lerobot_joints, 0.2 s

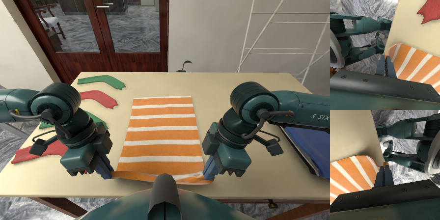R joints 77 50 -81 136 -82 84 -3, 260 -110 270, -22 22 -95, -97 0 22, 3. L joints 93 58 -98 137 -79 75 -12, 265 147 267, -20 -22 -95, 98 1 -21, 4. Torso joints 381. Base. Head 0 45. Camera 111 0 642, 71 0 -70, 0 -100 0
{"right_j1.pos": 77.3, "right_j2.pos": 49.6, "right_j3.pos": -81.0, "right_j4.pos": 135.8, "right_j5.pos": -82.5, "right_j6.pos": 83.6, "right_j7.pos": -3.3, "right_grip.pos": 2, "left_j1.pos": 92.6, "left_j2.pos": 58.1, "left_j3.pos": -97.8, "left_j4.pos": 137.1, "left_j5.pos": -78.8, "left_j6.pos": 75.2, "left_j7.pos": -11.7, "left_grip.pos": 4, "t1.pos": 380.6, "forward.pos": 0.0, "left.pos": 0.0, "turn_left.pos": 0.0, "pan.pos": 0.0, "tilt.pos": 44.7}

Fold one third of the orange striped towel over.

{"right_j1.pos": 74.8, "right_j2.pos": 49.7, "right_j3.pos": -82.1, "right_j4.pos": 134.6, "right_j5.pos": -79.9, "right_j6.pos": 83.2, "right_j7.pos": -4.8, "right_grip.pos": 2, "left_j1.pos": 90.1, "left_j2.pos": 57.4, "left_j3.pos": -98.9, "left_j4.pos": 135.9, "left_j5.pos": -76.1, "left_j6.pos": 75.3, "left_j7.pos": -12.8, "left_grip.pos": 1, "t1.pos": 380.7, "forward.pos": 0.0, "left.pos": -0.2, "turn_left.pos": 0.0, "pan.pos": 0.0, "tilt.pos": 44.6}
